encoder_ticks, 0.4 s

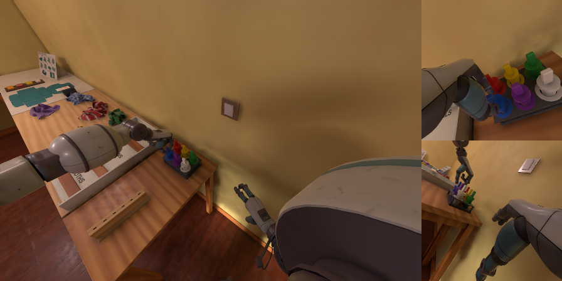R joints -46 -3 14 138 23 -8 -13, 279 -308 73, 57 -10 -82, 80 -14 58, 119, tips 21 -14 152, 30 130 154, 6 130 154. L joints 89 22 -97 80 81 -38 -2, 745 -116 125, 0 -1 -100, -47 88 -1, 11, tips 22 -36 153, 23 -80 155, 9 -55 84. Torso joints 541. Camera 134 -43 743, 61 -37 -70, -52 -85 0
1530,2015,2210,3622,2314,1953,1902,119,21,-14,152,30,130,154,6,130,154,3064,2293,942,2960,2965,1611,2027,11,22,-36,153,23,-80,155,9,-55,84,541

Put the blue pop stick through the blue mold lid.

1530,2015,2211,3623,2314,1953,1902,119,21,-14,152,30,130,154,6,130,155,3080,2295,936,2968,2974,1608,2033,10,22,-36,153,23,-79,155,9,-55,92,541
